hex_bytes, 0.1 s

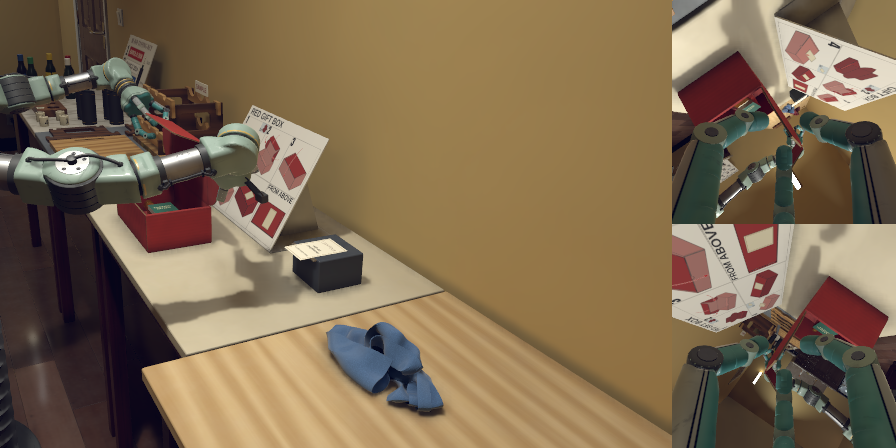R -215 435 1376, -21 50 84, -93 16 -33, 37, tips 0 -26 147, 23 13 147, -23 13 146. L -478 435 1814, 64 50 -58, 72 -16 67, 37, tips 0 26 146, 22 -13 147, -23 -13 146. Base. Camera 635, 2 36 93, 100 -5 0

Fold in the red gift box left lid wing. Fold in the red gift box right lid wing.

7A5813894800800800C6C80082B7FF7D77EA8058237E87FF7A47DA88F800800800C768007CC8007CA81D7FF82A81D7FF800800800
